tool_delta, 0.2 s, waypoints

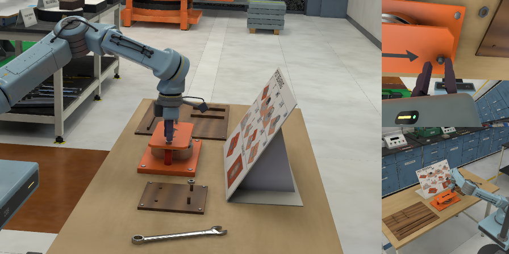R -36 545 1630, 1 100 -1, 21 -1 -98, 27. Base. Camera 641, 1 30 95, 100 -4 0

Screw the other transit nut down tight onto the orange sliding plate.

R501505484500500471500 B500500500
